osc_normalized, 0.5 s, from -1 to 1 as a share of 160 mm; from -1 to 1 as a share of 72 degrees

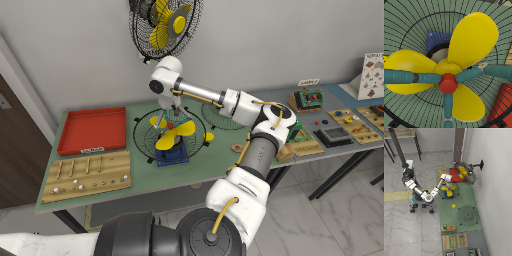R 565 -152 957, 0 0 -100, 22 98 0, 24, tips 0 -18 166, 16 9 166, -16 10 166. Base. Camera -39 -154 1601, 69 -10 -72, -9 -99 6

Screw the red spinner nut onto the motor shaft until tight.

[0.002, 0.003, -0.001, -0.004, 0.002, -0.783, 0.90, 0.000, 0.000, 0.000, 0.000, 0.000, 0.000, 0.000, 0.000, 0.000, 0.000, 0.000, 0.000]
